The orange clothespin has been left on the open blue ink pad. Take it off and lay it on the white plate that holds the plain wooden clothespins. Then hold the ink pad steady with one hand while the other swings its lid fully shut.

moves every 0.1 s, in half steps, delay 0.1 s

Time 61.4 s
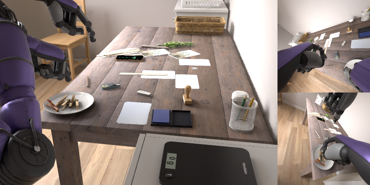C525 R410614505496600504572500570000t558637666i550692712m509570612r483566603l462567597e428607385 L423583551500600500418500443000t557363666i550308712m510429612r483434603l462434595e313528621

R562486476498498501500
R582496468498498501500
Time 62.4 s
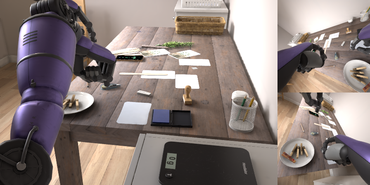C525 R456613487493600499566505575000t558637666i550692712m509570612r483566602l461566596e438593354 L424584549501600500417501444000t557363666i550308712m510429612r483434603l462434595e314528620

R598502461501500497500 L539534444503504497500
R596502459500500496500 L546538435504504494500e550524453
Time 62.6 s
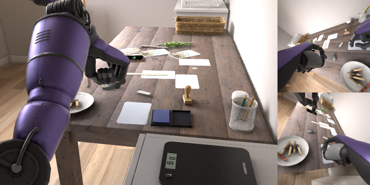C525 R464613484493600498565507576000t558637666i550692712m509570612r483566602l461566596e439590350 L427586545501600500417501444000t557363666i550308712m510429612r483434603l462434595e318530616

R594502460500498496500 L551540426503504492500e555522444
R597502461500498496500 L554542423503506492500
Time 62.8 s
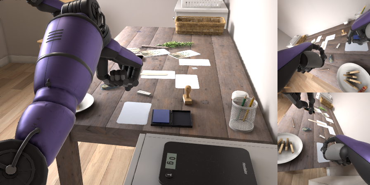C525 R478614479493600497564507577000t558637666i550692712m509570612r483566602l461566596e440587346 L434592536502600502416503446000t557363666i550308712m510429612r483434603l462434595e324531611

R599502462501500497500 L554542423503506492500
R597500461501500497500 L554544423502506490500
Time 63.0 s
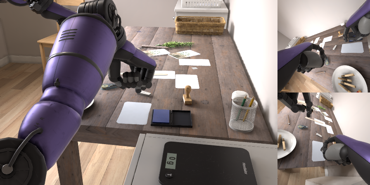C525 R489614475493600496562508578000t558637666i550692712m509570612r483566602l461566596e441584343 L441596528503600503415504448000t557363666i550308712m510429612r483434603l462434595e331533604

R595502462498498496500 L554542423502506488500e542532439
R595502462 L554544423502506488500e539528438
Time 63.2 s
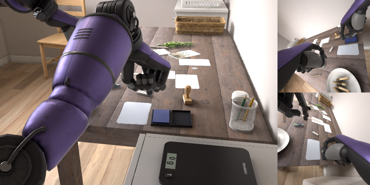C525 R499614471492600495561509578000t558637666i550692712m509570612r483566602l461566596e442582341 L447601520505600504414506450000t557363666i550308712m510429612r483434603l462434595e336536597

R597502461500500496500 L555540425502504488500e537530434
R597502461500498494500 L554542423502504488500e535534433
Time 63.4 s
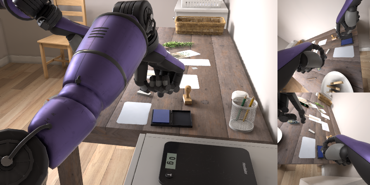C525 R510615467492599494560510579000t558637666i550692712m509570612r483566602l461566596e444579341 L453606512507600506413509451000t557363666i550308712m510429612r483434603l462434595e342538589

R595502462500498494500 L554542423502506488500e530538433
R589506464 L555544425502506488500e529536429
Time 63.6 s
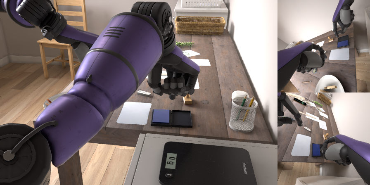C525 R521615463492599493559510580000t558637666i550692712m509570612r483566602l461566596e445577342 L460611504509599507413511453000t557363666i550308712m510429612r483434603l462434595e346540581

R584508469500500494500 L556542426501506487500e525534431
R569520473498498494500 L550544429501506487500e521534432
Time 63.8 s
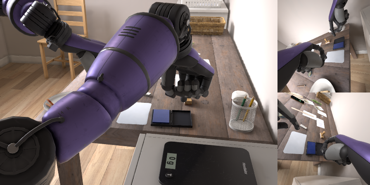C525 R531616459491599493558511580000t558637666i550692712m509570612r483566602l461566596e447575344 L466616496511599508412513454000t557363666i550308712m510429612r483434603l462434595e350542572

R550528479 L544546436502506488500
R526536489500500494500 L535546450502506488500e505550450
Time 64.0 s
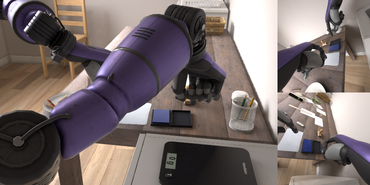C525 R538618457491599492557512581000t558637666i550692712m509570612r483566602l461566596e449573346 L472621489512599508411515456000t557363666i550308712m510429612r483434603l462434595e353544564

R507534495500500494500 L525546466499504487500e490572467
R496524500 L509546485499504487500e486568487
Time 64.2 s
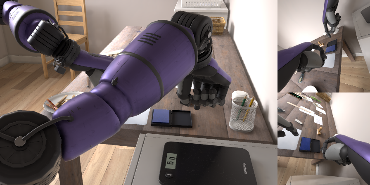C525 R540622455492599492557511582000t558637666i550692712m509570612r483566602l461566596e449573347 L476626484514599509411517458000t557363666i550308712m510429612r483434603l462434595e355548557

L500540500
L496522502
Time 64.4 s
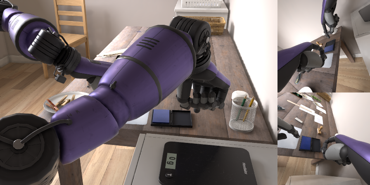C525 R540624456493599492557511581000t558637666i550692712m509570612r483566602l461566596e448575346 L477631483517598510411519459000t557363666i550308712m510429612r483434603l462434595e354554554

hold
hold
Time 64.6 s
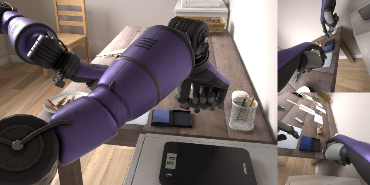C525 R540624456494599492557511581000t558637666i550692712m509570612r483566602l461566596e448575346 L477633483519598509411521459000t557363666i550308712m510429612r483434603l462434595e353557555

hold
R499506498 L509510501
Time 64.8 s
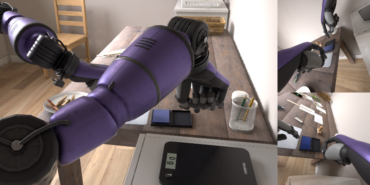C525 R540624456494599492557511581000t558637666i550692712m509570612r483566602l461566596e447575346 L477633483519598509411521459000t557363666i550308712m510429612r483434603l462434595e353557556

R498514496 L518518501
R498522496 L517520499
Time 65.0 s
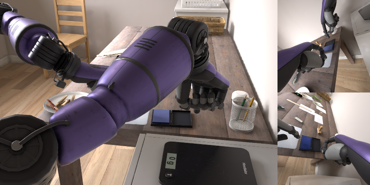C525 R540625455494599492557511581000t558637666i550692712m509570612r483566602l461566596e447575346 L479634483519598509411521459000t557363666i550308712m510429612r483434603l462434595e353557555

R497524497 L513516499
R497520499 L508512499
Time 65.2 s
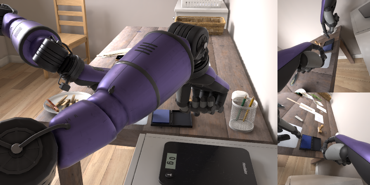C525 R540627455494599491557511581000t558637666i550692712m509570612r483566602l461566596e447576346 L480636483518598509411520459000t557363666i550308712m510429612r483434603l462434595e353558553

R497516499499502498500 L504510498
R497514499 L499508498
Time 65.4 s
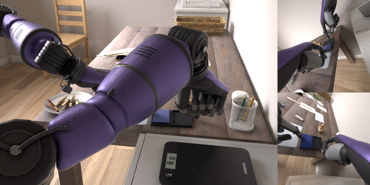C525 R540630455494599491557511581000t558637666i550692712m509570612r483566602l461566596e446577346 L482638483518598509411520459000t557363666i550308712m510429612r483434603l462434595e353559552

R496510500 L497508499e492524492
R493504499 L497508499i500501501e491532489
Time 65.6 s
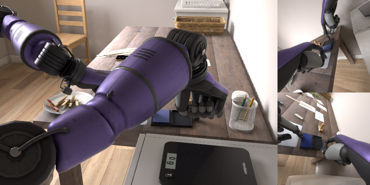C525 R540632455494599491558511581000t558637666i550692712m509570612r483566602l461566596e446578346 L482639483519598509411521459000t557363666i550307712m510429612r483434603l462434595e353560552

R488502498 L497508499e493530488
R489502500 Le495520489
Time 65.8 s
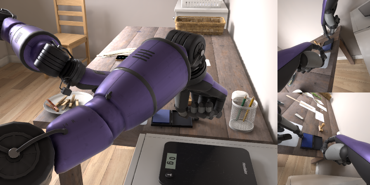C525 R539632455494599491558510581000t558637666i550693712m509570612r483566602l461566596e446578345 L482639483520598509411522459000t557363666i550305711m510429612r483434603l462434595e352562551

R489500500 Li500503501
R489500500 Li500504501
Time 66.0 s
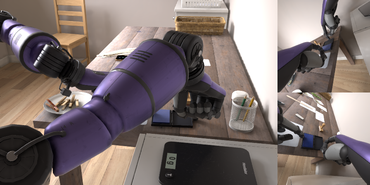C525 R539632455495600492558510581000t558637666i550693712m509570612r483566602l461566596e445579344 L482640483521597509411522459000t557363666i550305712m510429612r483434603l462434595e351564551

R491498499
R493490499i502498501 Li500504502
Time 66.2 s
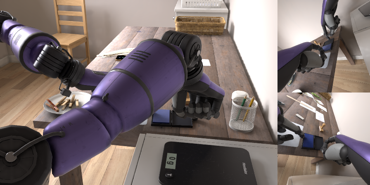C525 R538633455495600492559510580000t558637666i549694712m509570612r483566602l461566596e445579344 L482640483521597509411523459000t557363666i550306712m510429612r483434603l462434595e351565551

R494480500i503497501 Li500504502
R494470500
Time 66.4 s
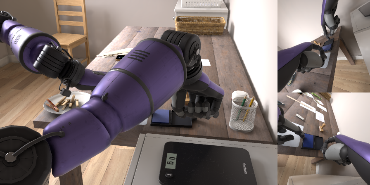C525 R537632455494599492559510580000t558637666i549694712m509570612r483566602l461566596e445579343 L482640483521597509412523459000t557363666i550306712m510429612r483434603l462434595e351565551

R491466499 Li501504501
R487464499i503498501 Li501504501
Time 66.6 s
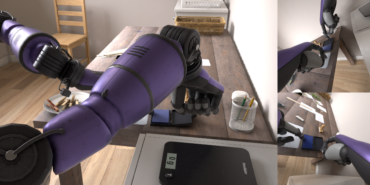C525 R537628456495599491559510580000t558637666i549693712m509570612r483566602l461566596e445578343 L482640483521597509412523459000t557363666i550307712m510429612r483434603l462434595e351565551

R483464501
R477462501i503497501
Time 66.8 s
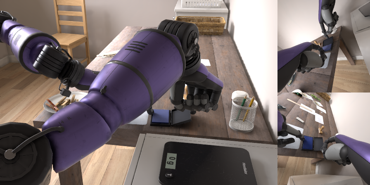C525 R536625456495600492559510580000t558637666i550693712m509570612r483566602l461566596e446577343 L482639483521597509412523459000t557363666i550308712m510429612r483434603l462434595e351565551

R470462502499496503500
R463464505
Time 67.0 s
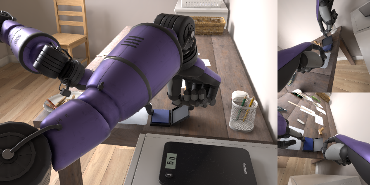C525 R533620456495600492559509580000t558637666i550693712m509570612r483566602l461566596e446576342 L482639483521597509412523459000t557363666i550308712m510429612r483434603l462434595e351565551

R458470505
R453476502
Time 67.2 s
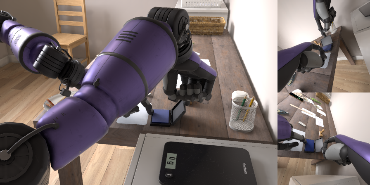C525 R529616457496600493559509580000t558637666i551692712m509570612r483566602l461566596e446575340 L482639483521597509412523459000t557363666i550308712m510429612r483434603l462434595e351565551

R451484503
R448492505
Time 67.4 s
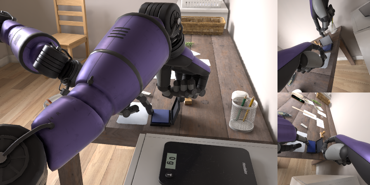C525 R526614457496600493559508580000t558637666i551692712m509570612r483566602l461566596e445575338 L482639483521597509412523459000t557363666i550308712m510429612r483434603l462434595e351565551

R448500505
R451504503i499501500
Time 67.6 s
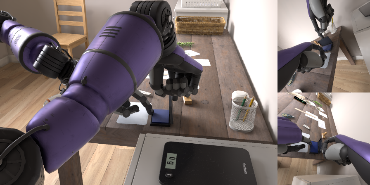C525 R519613458496600492558509581000t558637666i553690713m509570612r483566602l461566596e444576337 L482640483521597509412523459000t557363666i550307712m510429612r483434603l462434595e351565551

R458506503i498502499e504504514 Li501504502
R474506500
